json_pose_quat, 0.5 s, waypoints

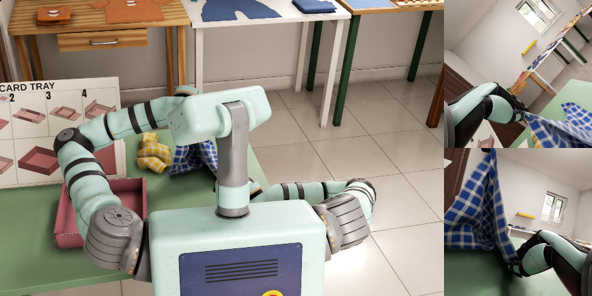R 565 -58 23, 61 42 -68, 79 -39 47, 0, tips 12 31 105, 17 41 105, 3 39 106. L 599 43 232, 43 0 -90, -90 -1 -43, 0, tips 12 -38 104, 21 -39 105, 3 -38 105. Base. Camera -636 157 972, 81 -14 -57, -16 -99 3
{"right": {"position": [0.565, -0.058, 0.023], "rotation": [0.019, 0.730, 0.553, 0.402], "gripper": 0.000, "thumb": [0.012, 0.031, 0.105], "index": [0.017, 0.041, 0.105], "middle": [0.003, 0.039, 0.106]}, "left": {"position": [0.599, 0.043, 0.232], "rotation": [0.153, -0.694, 0.686, -0.155], "gripper": 0.000, "thumb": [0.012, -0.038, 0.104], "index": [0.021, -0.039, 0.105], "middle": [0.003, -0.038, 0.105]}, "base": [0.000, 0.000, 0.000]}

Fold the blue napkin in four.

{"right": {"position": [0.562, -0.079, 0.054], "rotation": [0.022, 0.732, 0.572, 0.368], "thumb": [0.014, 0.046, 0.099], "index": [0.016, 0.032, 0.101], "middle": [0.004, 0.034, 0.103]}, "left": {"position": [0.593, 0.044, 0.248], "rotation": [0.139, -0.695, 0.691, -0.143], "thumb": [0.014, -0.051, 0.098], "index": [0.016, -0.030, 0.101], "middle": [0.004, -0.034, 0.102]}}
